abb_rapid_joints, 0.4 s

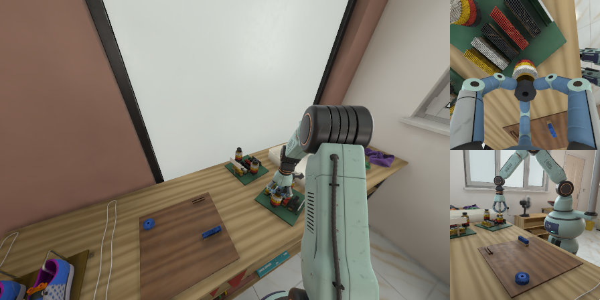R joints 38 34 103 5 40 -168, 389 -307 137, 0 1 -100, -60 80 1, 31, tips 0 -23 133, 20 12 133, -21 12 133. Torso joints 311. Base. Camera 48 172 780, 73 -36 -58, -44 -90 0
MoveAbsJ [37.8,33.6,103.2,5.0,39.7,-168.3], vmax, fine, tool0;
g_MoveTo 30.7;
Set_thumb [0.0,-22.9,132.9];
Set_index [20.3,11.9,132.6];
Set_middle [-20.7,11.6,132.7];
Set_torso [310.7];
Set_base [0.0,0.0,0.0];

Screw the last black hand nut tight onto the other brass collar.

MoveAbsJ [37.8,33.6,103.2,4.9,39.8,-166.2], vmax, fine, tool0;
g_MoveTo 11.4;
Set_thumb [0.0,-9.9,124.0];
Set_index [1.6,1.3,119.0];
Set_middle [-0.4,0.2,118.5];
Set_base [0.2,0.0,0.0];
